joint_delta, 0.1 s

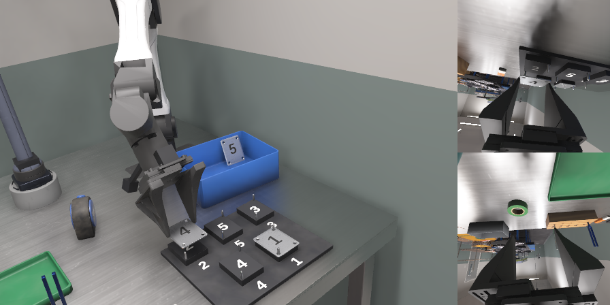R joints -1 -34 135 40 87 -9, 306 -302 122, 64 4 -77, -13 99 -6, 75. L joints 33 0 126 16 111 25, 391 136 59, 67 -1 -74, 1 100 0, 50. Camera 910 -135 476, -71 54 -45, 63 77 -8

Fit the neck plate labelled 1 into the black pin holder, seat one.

L500500498508500500490
